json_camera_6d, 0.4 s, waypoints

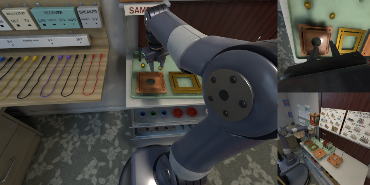R 86 -120 567, 13 49 86, 91 -40 9, 40. Base. Camera 478, 0 -62 -78
{"arm": {"position": [0.086, -0.120, 0.567], "rotation": [-0.389, -0.776, 0.497, 0.912, -0.400, 0.089], "gripper": 0.040}, "base": [0.000, 0.000, 0.000]}

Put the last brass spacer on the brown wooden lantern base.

{"arm": {"position": [-0.034, -0.147, 0.641], "rotation": [-0.288, -0.843, 0.455, 0.929, -0.362, -0.083], "gripper": 0.034}, "base": [0.000, 0.000, 0.000]}
